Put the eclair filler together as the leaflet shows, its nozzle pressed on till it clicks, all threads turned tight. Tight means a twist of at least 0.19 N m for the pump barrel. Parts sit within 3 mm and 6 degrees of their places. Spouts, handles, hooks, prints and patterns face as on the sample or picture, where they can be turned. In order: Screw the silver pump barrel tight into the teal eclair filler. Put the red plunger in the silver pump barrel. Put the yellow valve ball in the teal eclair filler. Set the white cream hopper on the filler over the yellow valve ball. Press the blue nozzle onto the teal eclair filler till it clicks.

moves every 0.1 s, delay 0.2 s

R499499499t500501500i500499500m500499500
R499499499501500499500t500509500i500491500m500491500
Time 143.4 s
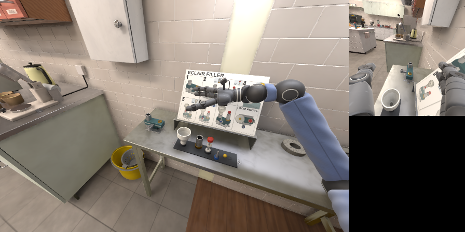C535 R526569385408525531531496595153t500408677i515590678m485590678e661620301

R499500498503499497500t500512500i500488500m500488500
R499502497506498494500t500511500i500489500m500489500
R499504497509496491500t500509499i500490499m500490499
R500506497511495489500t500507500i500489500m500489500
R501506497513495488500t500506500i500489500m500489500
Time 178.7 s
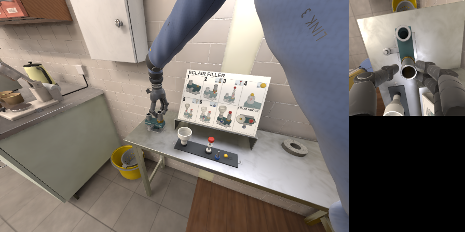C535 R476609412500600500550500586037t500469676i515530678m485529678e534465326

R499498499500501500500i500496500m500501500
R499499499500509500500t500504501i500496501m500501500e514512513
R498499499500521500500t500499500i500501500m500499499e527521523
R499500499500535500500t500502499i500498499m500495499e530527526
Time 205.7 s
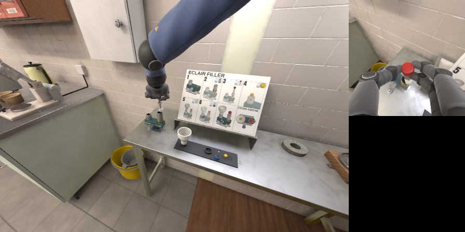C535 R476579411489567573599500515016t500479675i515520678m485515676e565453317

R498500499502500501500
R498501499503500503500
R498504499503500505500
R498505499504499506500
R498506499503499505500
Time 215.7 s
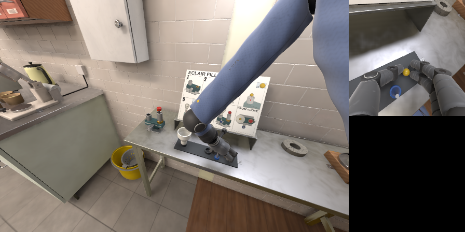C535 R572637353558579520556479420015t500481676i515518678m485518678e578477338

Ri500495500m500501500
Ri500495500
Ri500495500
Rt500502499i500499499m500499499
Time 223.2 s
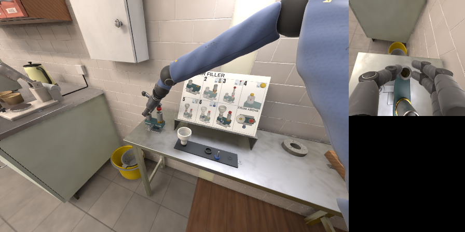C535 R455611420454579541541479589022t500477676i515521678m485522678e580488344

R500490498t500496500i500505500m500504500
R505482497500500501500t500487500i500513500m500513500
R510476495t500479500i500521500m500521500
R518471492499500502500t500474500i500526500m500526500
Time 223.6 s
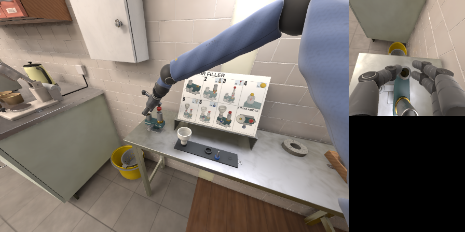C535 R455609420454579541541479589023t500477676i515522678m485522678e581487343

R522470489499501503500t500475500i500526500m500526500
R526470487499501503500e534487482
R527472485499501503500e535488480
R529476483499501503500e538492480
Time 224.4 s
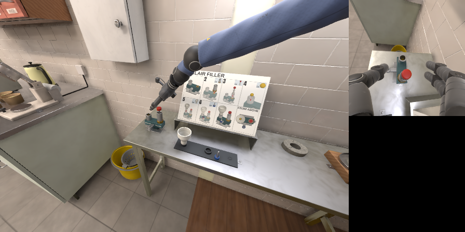C535 R477587410448575541545484588093t500442677i515557678m485557678e607477329

R532497475499501504500e543509479
R531503473498501504500
R530506473498501504500
R529511473499501503500
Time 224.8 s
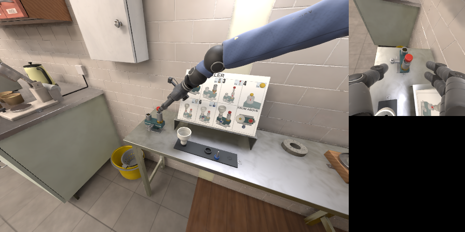C535 R491585400444572541547488587094t500441677i515557678m485557678e625478319

R528513474499500503500
R527515474498500503500e538520481
R527516474498501504500e537521479
R526516473499501504500e540529479
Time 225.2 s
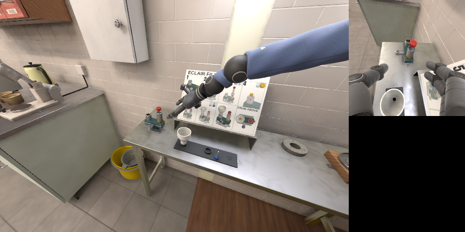C535 R504590389440570540549492587094t500441677i515557678m485557678e642485311

R526517473499500503500e546543479
R527517474499500503500e544543476
R527517474499501503500e540538473
R523514476499501503500e537541474
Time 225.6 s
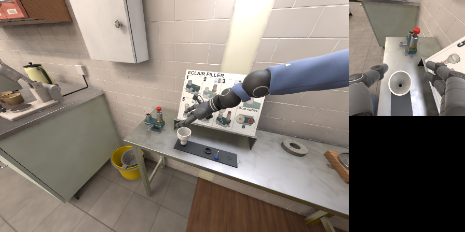C535 R514597380437567540550496586094t500441677i515557678m485557678e659497303

R518512481499500503500e532539476
R512509487e521527482
R507504492499500501500
R502501495
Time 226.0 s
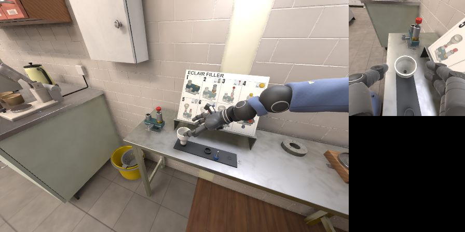C535 R525604369434564540551500586094t500441677i515557678m485557678e674512292

hold
hold
hold
R496503501
R492508503
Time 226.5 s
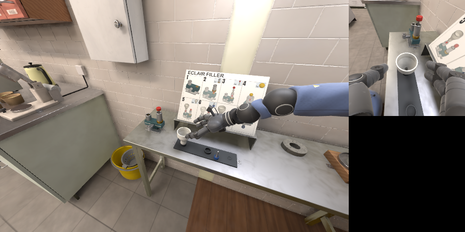C535 R527605368434564539551500586094t500441677i515557678m485557678e677516290

R486514506
R483518508
R483518508
R485516507e488506520
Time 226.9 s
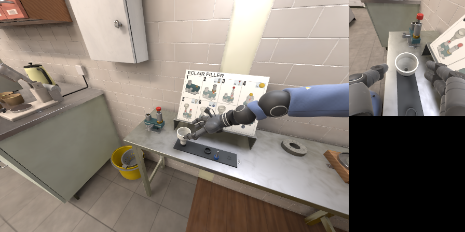C535 R524608370434564539551501586094t500441677i515557678m485557678e674517295

R489511505e491504514
R492508503e495505509
R494506502e498506506
R494505502e498506506
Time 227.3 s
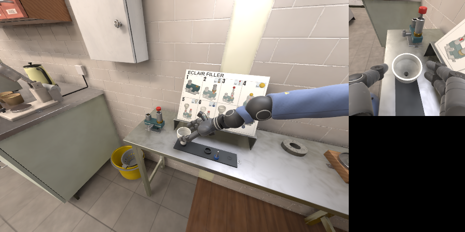C535 R518616373434564539551501586094t500441677i515557678m485557678e669518303

Re499505503
hold
hold
hold
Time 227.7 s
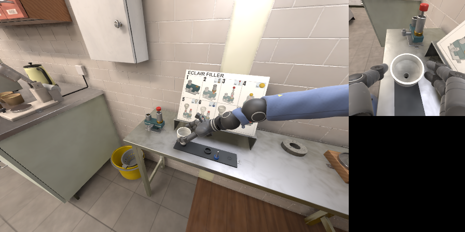C535 R516618374434564539551501586094t500441677i515557678m485557678e667519307

hold
Rt500505500i500495500m500496500
hold
Ri500495500m500496500
Rt500504500i500495500m500495500
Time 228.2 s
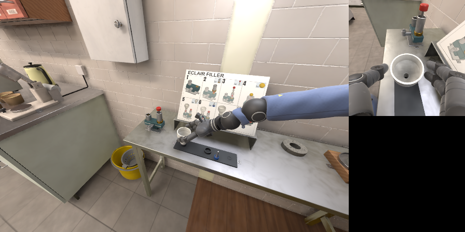C535 R516618374434564539551500586091t500443677i515556678m485556678e667519306

Rt500504500i500495500m500495500
Rt500504500i500495500m500495500
Rt500505500i500495500m500495500
Rt500505500i500495500m500495500
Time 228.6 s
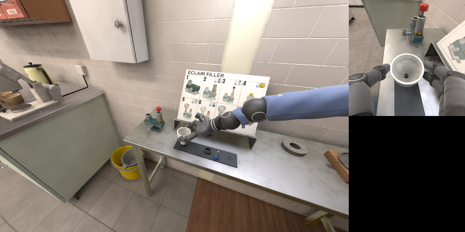C535 R516618374434564539551500586080t500448677i515550678m485551678e667519306

Rt500500499i500499500m500495500
Rt500503500i500498500m500498500
Rt500509499i500493499m500494499
Rt500516498i500489499m500490499
Rt500517497i500487498m500488498
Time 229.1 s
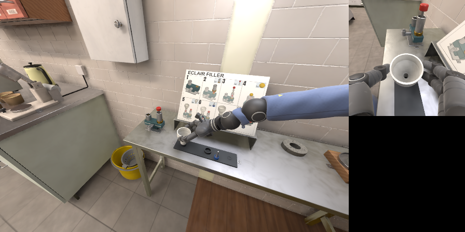C535 R516618374434564539551500586076t500449676i515547678m485547678e667519306

Rt500518497i500486498m500487498
Rm500486498
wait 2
R499492499
R498484499
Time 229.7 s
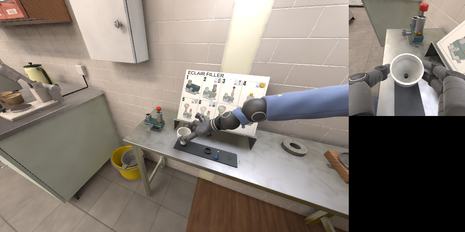C535 R516618374434564539551500586072t500452676i515546678m485547678e667519306

R496475500500501499500
R491469502
R478467507500503499500e482474509
R466470511500505499500e469470521
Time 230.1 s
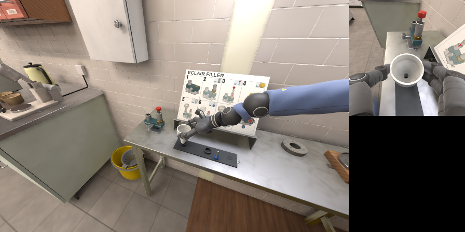C535 R515611374435564540552500585072t500452676i515546678m485547678e667516305

R456473515500506499500e459468529
R453475517500506500500e455469529
R453476518500507500500
R455478519500507500500
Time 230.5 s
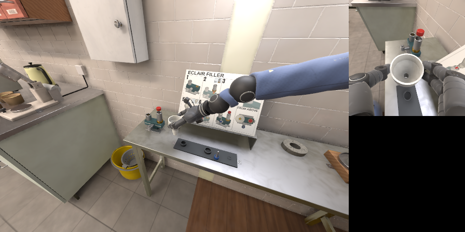C535 R501599380438565544558500582072t500452676i515546678m485547678e654503313

R455480522500507500500
R456483525501507500500e448480524
R456486529501507500500
R458489532501507500500
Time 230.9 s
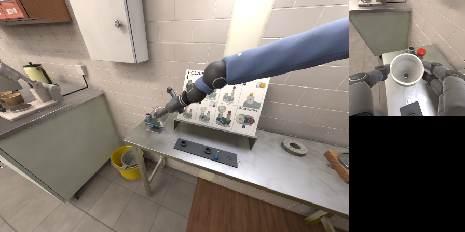C535 R482590389443566549566501575072t500452676i515546678m485547678e632491325

R462494536501507500500
R466498539501507500500e456501521
R471502540501506501500e461506520
R476504537501505501500
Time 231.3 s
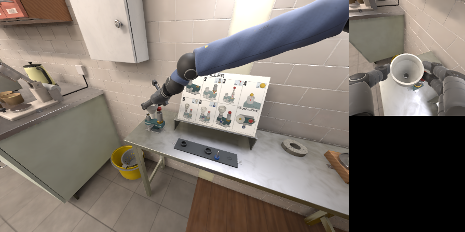C535 R466587404448566555573500568072t500452676i515546678m485547678e610486334

R484505528501504500500
R491504517502503500500
R497501508
R499499502
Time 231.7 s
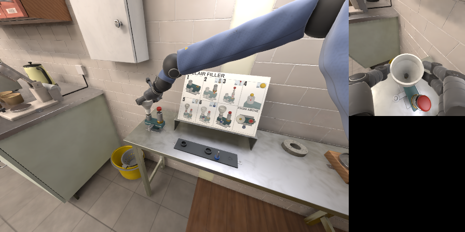C535 R457589418452565558577500563072t500452676i515546678m485547678e596488341

hold
hold
R498502499
R498505499499500499500
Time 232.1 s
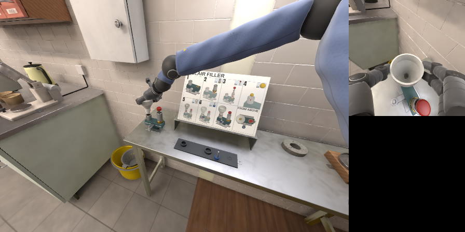C535 R456590419452564560578500563072t500452676i515546678m485547678e594489342

R499507499
R499506499
R499504498
R499503498
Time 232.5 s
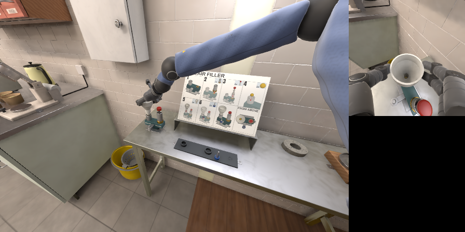C535 R456592419453565559578500563072t500452676i515546678m485547678e593490343

hold
hold
hold
R499504499t500525495i500481497m500481496
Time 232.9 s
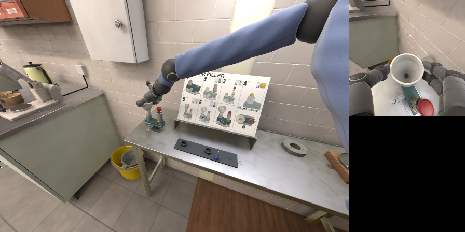C535 R456594419452565559578500563072t500452676i515546678m485547678e593491343

R499507499t500527495i500479497m500479497
R498509500m500479496
R498509500t500528494
R498509501
R498508501
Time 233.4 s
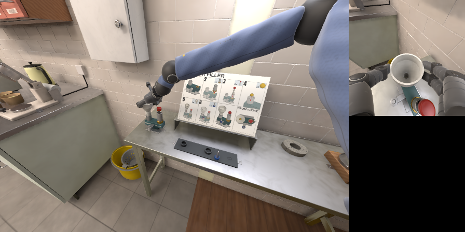C535 R456596420452565559578500563071t500452676i515546678m485546678e593493344

R498508501
R498510501
hold
hold
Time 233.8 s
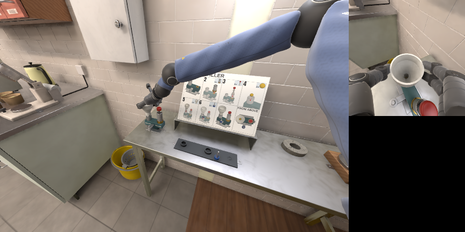C535 R456598420452565559578500563071t500453676i515546678m485546678e593494346

R499507500
R499505499
R499502499
R500501498e500498499
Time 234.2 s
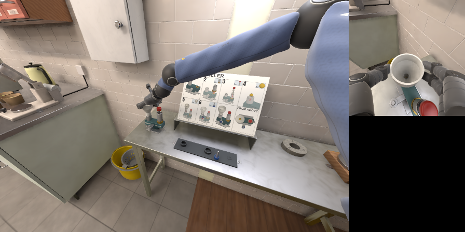C535 R456598420452565559578500563071t500453676i515546678m485546677e593495346

R500500498
hold
hold
hold
